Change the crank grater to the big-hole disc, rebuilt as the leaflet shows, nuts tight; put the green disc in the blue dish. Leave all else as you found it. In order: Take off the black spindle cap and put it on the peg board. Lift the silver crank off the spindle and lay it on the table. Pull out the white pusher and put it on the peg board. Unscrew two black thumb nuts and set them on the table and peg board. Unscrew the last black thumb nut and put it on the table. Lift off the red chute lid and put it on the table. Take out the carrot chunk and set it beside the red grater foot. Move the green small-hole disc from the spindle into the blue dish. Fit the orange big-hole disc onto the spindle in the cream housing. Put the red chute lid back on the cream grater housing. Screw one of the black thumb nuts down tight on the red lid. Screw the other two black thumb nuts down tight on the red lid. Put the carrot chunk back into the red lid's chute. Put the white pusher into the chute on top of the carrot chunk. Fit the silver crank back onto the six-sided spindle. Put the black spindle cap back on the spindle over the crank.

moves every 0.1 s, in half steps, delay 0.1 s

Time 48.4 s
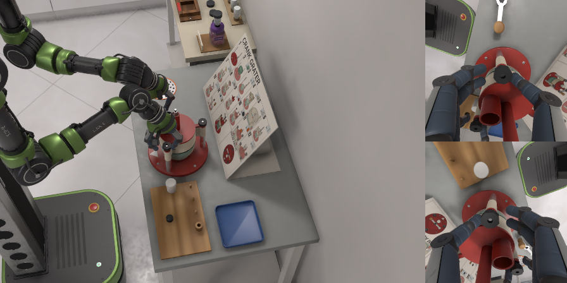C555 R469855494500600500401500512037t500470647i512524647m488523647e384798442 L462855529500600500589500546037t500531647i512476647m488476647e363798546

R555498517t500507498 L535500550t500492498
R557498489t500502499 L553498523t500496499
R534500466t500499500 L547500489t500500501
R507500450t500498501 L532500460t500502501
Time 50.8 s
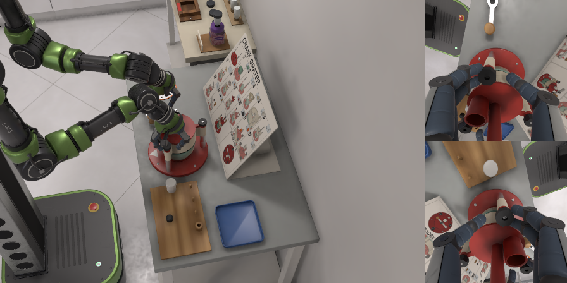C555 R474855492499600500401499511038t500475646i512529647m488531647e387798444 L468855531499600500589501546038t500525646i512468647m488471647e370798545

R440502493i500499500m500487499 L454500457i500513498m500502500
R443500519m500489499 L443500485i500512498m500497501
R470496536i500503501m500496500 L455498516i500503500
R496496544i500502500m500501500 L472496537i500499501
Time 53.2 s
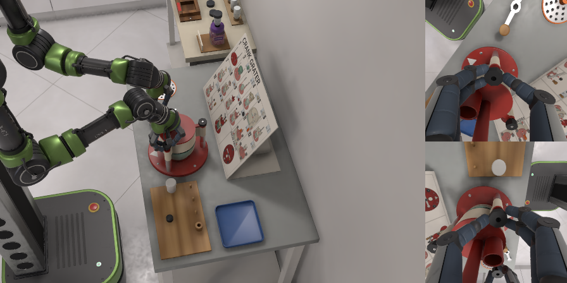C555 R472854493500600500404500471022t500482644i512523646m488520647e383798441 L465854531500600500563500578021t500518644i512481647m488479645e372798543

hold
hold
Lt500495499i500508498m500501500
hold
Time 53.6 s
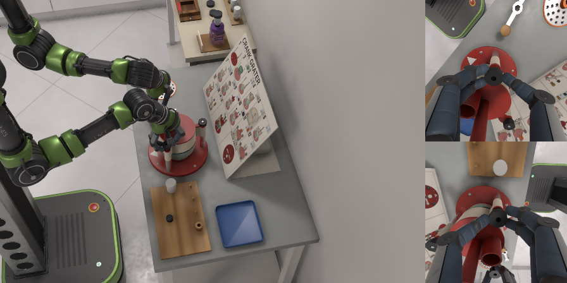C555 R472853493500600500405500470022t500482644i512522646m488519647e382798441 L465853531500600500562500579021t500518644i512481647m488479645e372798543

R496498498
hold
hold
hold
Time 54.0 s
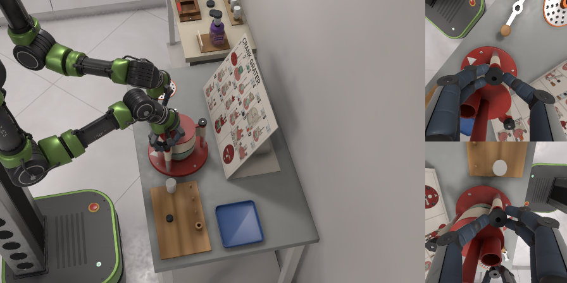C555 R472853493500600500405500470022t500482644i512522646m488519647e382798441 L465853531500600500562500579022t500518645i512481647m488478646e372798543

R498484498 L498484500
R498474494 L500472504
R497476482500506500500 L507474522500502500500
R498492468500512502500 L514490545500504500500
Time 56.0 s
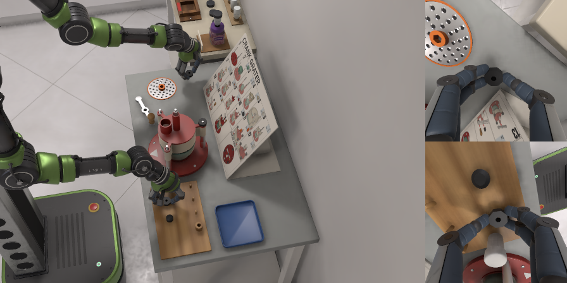C555 R471889461500600500400500509021t500482645i512521646m488519647e378798438 L489885597499600500577501564020t500517645i512481647m488479646e406784563

R498480500t500498500i500502500m500502500 L496530498
R498460500t500497500i500504500m500503500 Lt500493498i500509498m500504499
R500430500t500496500i500505500m500504500 Lt500498499i500503499m500501499
R504406504t500490500i500509500m500509499 L496494498t500501500i500499500m500499500
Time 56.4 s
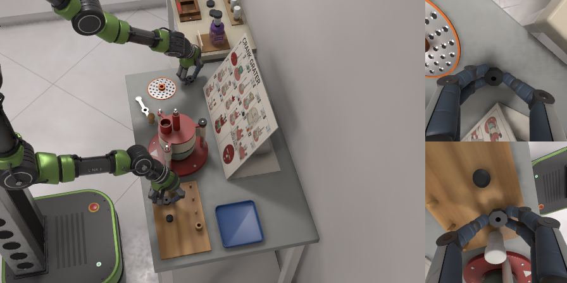C555 R471886461500600500400500509025t500480645i512523646m488521647e377798438 L489891598500600500577500564021t500517645i512481647m488479646e411781565

R511394515i500506500 L498484500t500502500i500497500m500497500
R517396523500502500500i500502501m500506500 L498470500t500503500i500496500m500496500
R522412529500512500500t500497500 L498460500t500504500i500496500m500495500
R526430531500524500500 L498460498t500510500i500492500m500492501
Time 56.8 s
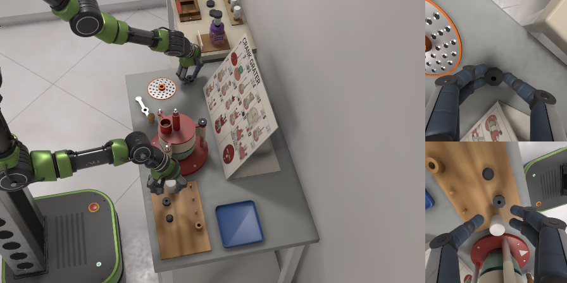C555 R473869464500600500401500510042t500471645i512530646m488529646e375798437 L489888598500600500577500564027t500521645i512478647m488476646e406784563

R534448540500536500500 L496470498m500495501
R543458550500542500500 Lm500498501
R551464563500546500500
R552466571500546500500
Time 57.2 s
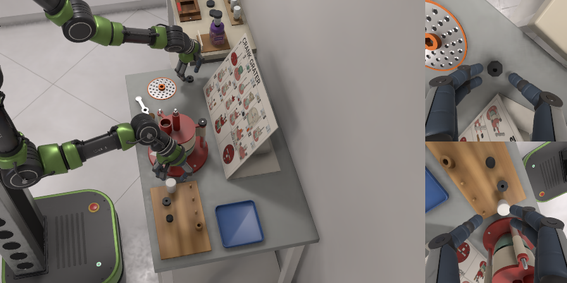C555 R478861469500600500403500526043t500470645i512529647m488530647e381798440 L489884597500600500577500564041t500529645i512471647m488470646e403786562

R552466577500546500500 Lt500501500
R548466579500546500500
R544466581500546500500 Lm500499500
R540468582500546500500
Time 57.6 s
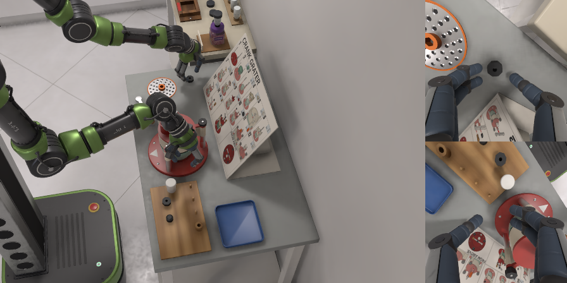C555 R488855483500600500415500553043t500470645i512529647m488530647e399796450 L489884597500600500577500564043t500530645i512470647m488471647e403786562

R537468584500546500500
R535468586500548500500
R533466588500548500500
R529466588500546500500
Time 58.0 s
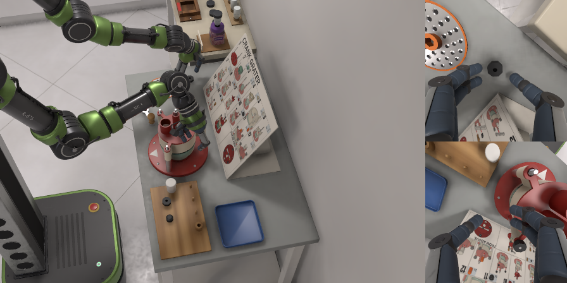C555 R493850495500600500430500571043t500470645i512529647m488530647e409791459 L489884597500600500577500564043t500530645i512470647m488470647e403787562

R525468586500544500500
R522472579502542500500
R516482567502536500500
R511496551502530500500
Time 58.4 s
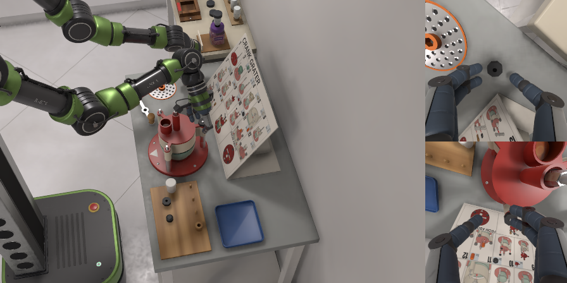C555 R498846510500600500451500587043t500470645i512529647m488530647e421782472 L489884598500600500577500564043t500530645i512470647m488470647e403787562

R506516532500518500500
R503528518
R500526508
hold
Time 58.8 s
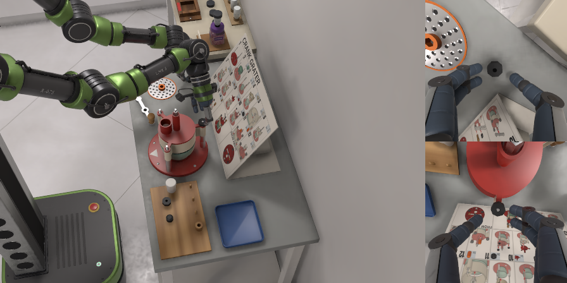C555 R500847517500600500463500593043t500470645i512529647m488530647e428774479 L489884598500600500577500564043t500530645i512470647m488470647e403787562

hold
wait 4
R498496496 L498496498
hold
hold
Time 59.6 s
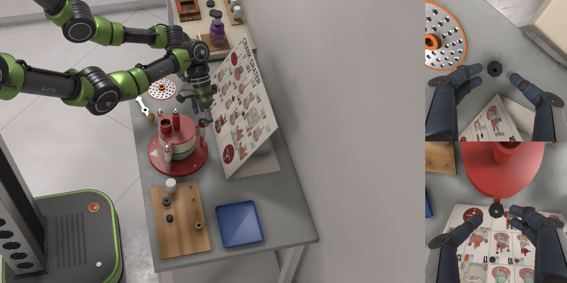C555 R500849518500600500463500593043t500470645i512529647m488530647e428773480 L489884598500600500577500564043t500530645i512470647m488470647e403787562

R498498496
L498496498
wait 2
R498512498
R498524498
R498534498
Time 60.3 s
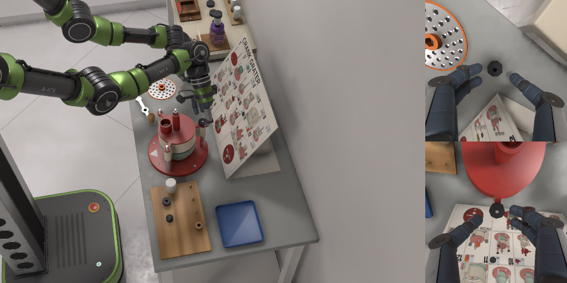C555 R500851518500600500463500593043t500470645i512529647m488530647e429773480 L489884598500600500577500564043t500530645i512470647m488470647e403787562

R498536498t500503501i500495500m500496500
R498528498t500511501i500488500m500488500
R498516498t500511500i500488500m500488500
Rt500503499i500497499m500497499
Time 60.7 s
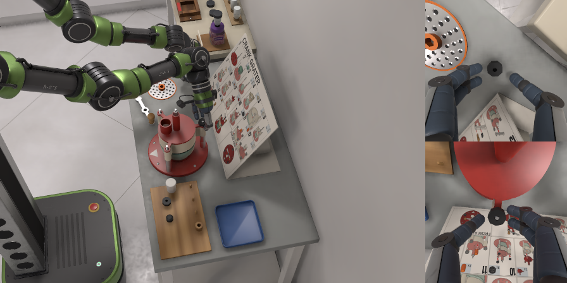C555 R500856518500600500463500593031t500476646i512523647m488524647e431771482 L489884598500600500577500564043t500530645i512470647m488470647e403787562

Rt500513495i500489496m500490497
Rt500521490i500482493m500484494
R498498496500496500500t500529486i500476490m500478491
R498498498500476500500t500528485i500475489m500480491
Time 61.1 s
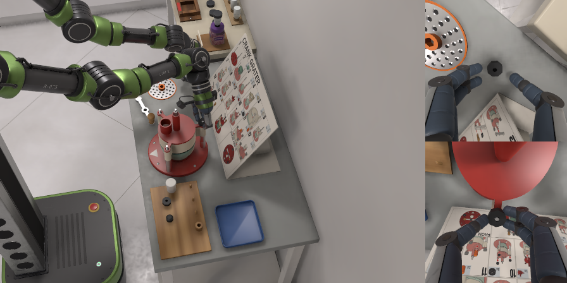C555 R500856518500600500462500593019t500482644i512519646m488516645e431770482 L489884598500600500577500564043t500530645i512470647m488470647e403787562

R496496498500450500500i500475489
R496496498500420500500t500522490i500478492m500485494 L496496498
R496496496500400500500t500520492i500480493m500487496
R496496496500390500500t500523489i500478491m500485494
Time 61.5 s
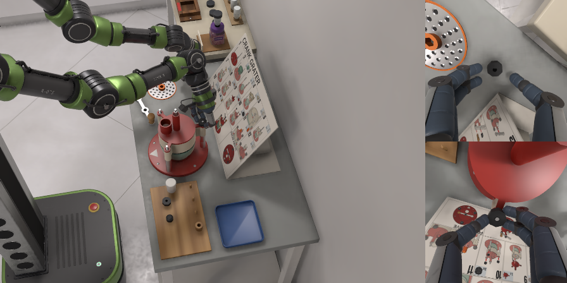C555 R500856518499600500438500578018t500482644i512519646m488516645e427775479 L489884598500600500577500564043t500530645i512470647m488470647e402787562

R496498496500386498500t500526488i500476490m500482493
R496498496500394498500t500527487i500475490m500481492
R496498494500410498500t500526487m500482492
R496498494500440498500i500476490
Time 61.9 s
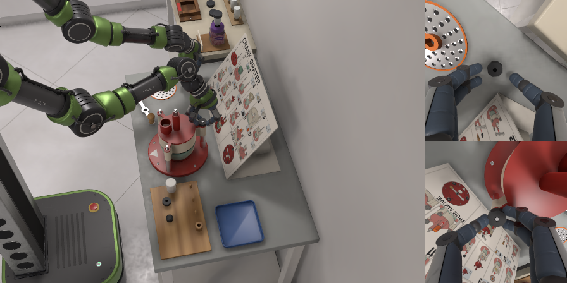C555 R500856518499600500404499527018t500482644i512519646m488516645e418784470 L489884598500600500577500564043t500530645i512470647m488470647e402787562

hold
R498498494t500525488i500477490m500483493
hold
hold
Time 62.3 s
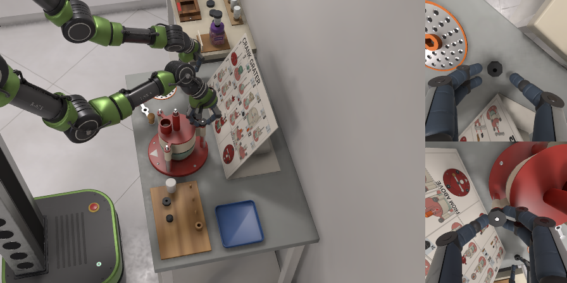C555 R500856518500600500400500508018t500482644i512519646m488516645e415787467 L489884598500600500577500564043t500530645i512470647m488470647e402787562

R498496494t500519492i500482493m500487495
R498496494500502500500t500506498i500494499m500496499
R498496494500518500500t500499500i500501500m500501500
R498496494500538500500t500498500i500502500m500502500
R498498494500560500500t500497500i500503500m500503500
R498498494500574500500t500497500i500503500m500503500
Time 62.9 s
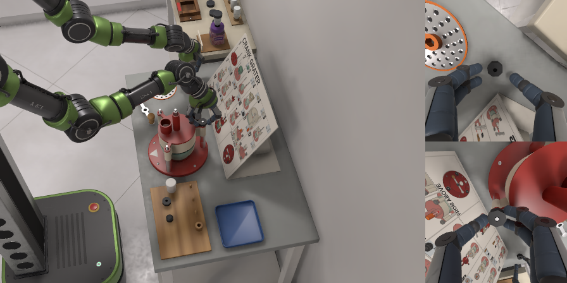C555 R500856518500600500401500516023t500479644i512520647m488518646e416786468 L489884598500600500577500564043t500530645i512470647m488470647e402787562

R498498496500576500500i500503500
R492498498500568500500t500501499i500501499m500499499
R468498494500546500500
R446498493t500502500i500499500
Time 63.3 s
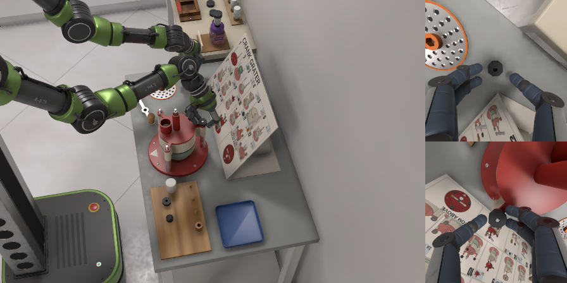C555 R500856517499600501416499554028t500477644i512523646m488521646e420782472 L489883597500600500577500564043t500530645i512470647m488470647e402787562

R460498498
R489498509
R517498523t500506499
R528498534500498500500t500507498
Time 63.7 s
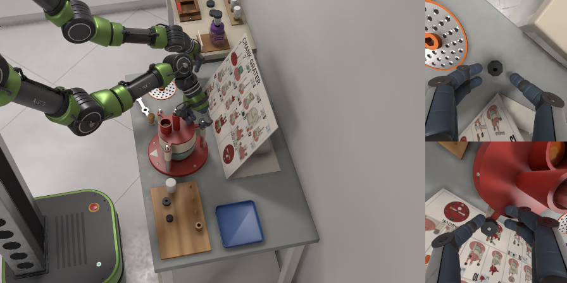C555 R495856517500600500422500563030t500474645i512523646m488520645e417784472 L489883597500600500577500564043t500530645i512470647m488470647e402787562

R527498548t500508498
R525498551t500510497
R539498524t500513497
R555498485t500513497
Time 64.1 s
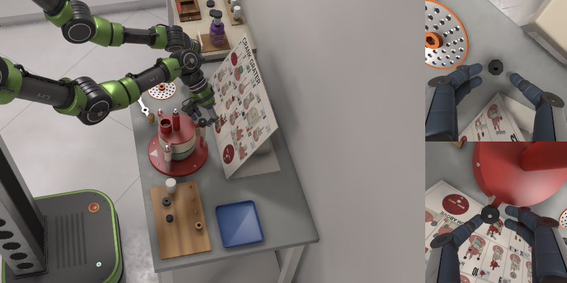C555 R500856522500600500422500563031t500473645i512522646m488520645e423778478 L489883597500600500577500564043t500530645i512470647m488470647e403787562

R538496458t500506499i500501500m500501501
R507496452t500496501m500503501
R477498453t500492502
R463500448
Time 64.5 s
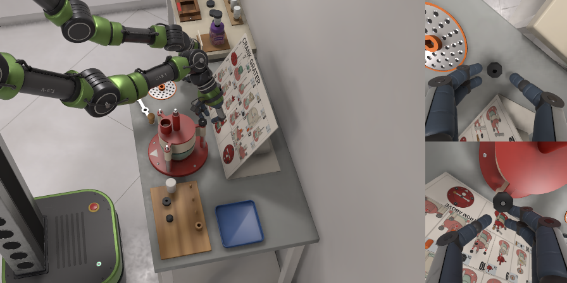C555 R506856520500600501422499562027t500482643i512531648m488521646e426777476 L488884598500600500577500564043t500530645i512470647m488470647e402787562

R465500444i500489498
R465500450t500498501i500487498
R451502481i500489498m500492499
R441502521i500497499m500487498
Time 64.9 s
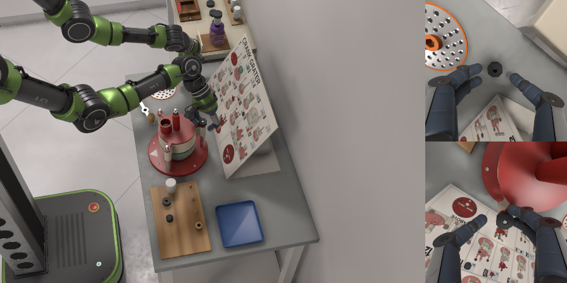C555 R501855513500600501422499562035t500477645i512524646m488533648e420783471 L488884598500600500577500564043t500530645i512470647m488470647e402787562

R464500542i500502500m500488498
R496498542m500497499
R522498535t500499500i500503501m500501500
R528496536m500503501
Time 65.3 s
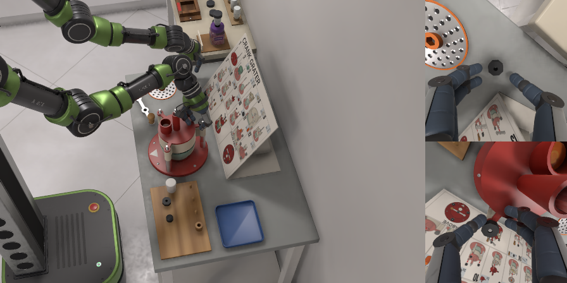C555 R495856516500600500422500562029t500476645i512522646m488520646e417784471 L489883597500600500577500564043t500530645i512470647m488470647e403787562

R524496545
R522498545t500506499
R539498516t500508499
R557498481t500508499
